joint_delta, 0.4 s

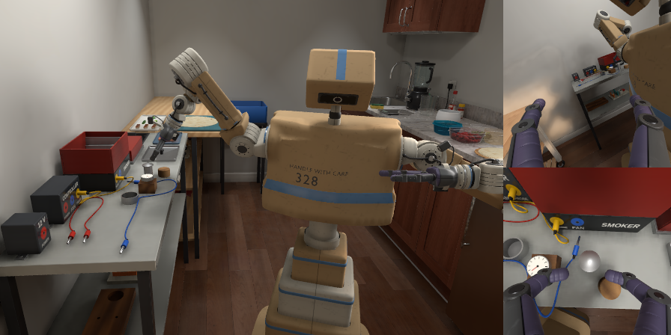R joints 160 30 44 130 68 9 -120, -8 -654 96, 18 -50 -85, -94 -34 0, 49, tips 0 -33 131, 0 33 132. L joints 15 66 19 143 -37 37 172, 258 151 215, 7 -99 -7, -96 -5 -27, 126, tips 0 75 146, 0 -74 147. Torso joints 378. Base. Camera 1151 4 525, -92 -22 -34, -24 97 3

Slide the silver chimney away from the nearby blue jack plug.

R512501481514502503474501t500500500i500500500 B500500500
